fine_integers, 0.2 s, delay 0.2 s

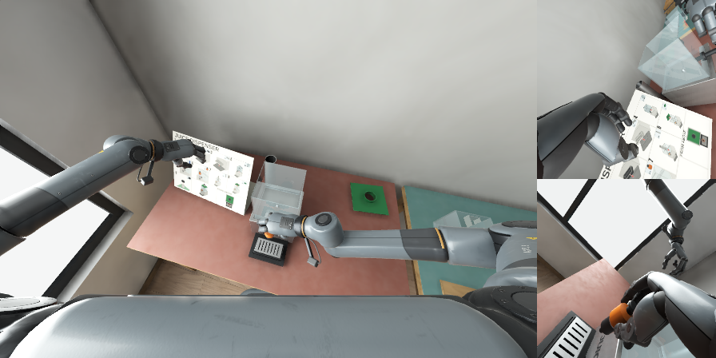R 347 -6 205, 21 26 -94, 21 93 30, 33, tips 16 22 123, 26 71 124, 6 71 124, -13 40 63. L 561 268 323, 32 -6 -94, -45 87 -21, 30, tips 16 -23 123, 26 -70 125, 6 -70 125, -13 -40 66. Base. Head 0 55. Camera 123 0 842, 57 0 -82, 0 -100 0
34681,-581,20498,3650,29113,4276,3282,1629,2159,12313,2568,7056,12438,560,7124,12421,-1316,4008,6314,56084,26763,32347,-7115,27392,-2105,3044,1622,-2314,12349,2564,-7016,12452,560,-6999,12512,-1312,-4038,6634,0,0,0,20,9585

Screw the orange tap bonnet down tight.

34833,-333,20501,14121,24656,2872,1816,1820,3634,11962,2470,6180,12257,560,6360,12224,-1319,4012,5910,56057,26811,32336,-7116,27385,-2108,3054,1632,-2290,12348,2560,-7026,12454,560,-7004,12508,-1337,-4091,6570,0,-3,-1,25,9583
